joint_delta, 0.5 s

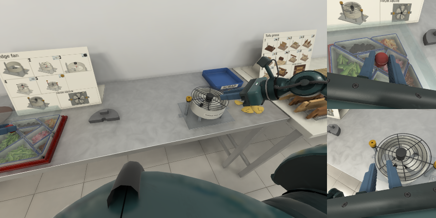R joints 27 107 -44 126 -60 19 -32, 424 -332 195, 64 46 -61, 58 -81 -1, 21. L joints 24 86 -42 84 -41 31 -65, 513 502 110, 73 -35 -58, -44 -90 0, 27. Torso joints 381. Base. Camera 108 -17 510, 68 -15 -72, -22 -98 0

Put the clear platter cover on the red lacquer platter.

R502500498500502500498500 L489489499490515493475473 B500500500
